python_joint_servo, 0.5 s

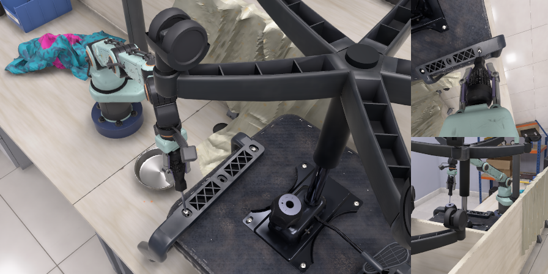R joints -29 50 -3 18 13 101 152, 461 236 1134, 17 9 -98, 68 -74 5, 31. Camera 910 288 1828, -61 1 -79, 1 100 0
arm.servo_j([-0.509, 0.873, -0.056, 0.316, 0.235, 1.766, 2.646])
arm.gripper.move(0.031)

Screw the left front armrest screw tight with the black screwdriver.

arm.servo_j([-0.471, 0.805, 0.003, 0.435, -0.010, 1.696, 2.013])
arm.gripper.move(0.022)
